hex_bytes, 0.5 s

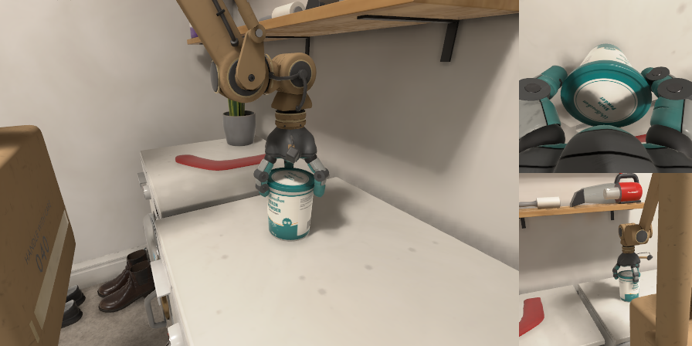R 60 248 553, 1 100 -1, -83 2 55, 103, tips 0 -64 120, 52 30 119, -53 30 119. Camera 1218, -1 38 93, 100 2 0

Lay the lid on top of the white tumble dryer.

80480474F7D38008011D88007CD8048588348047AF82D802
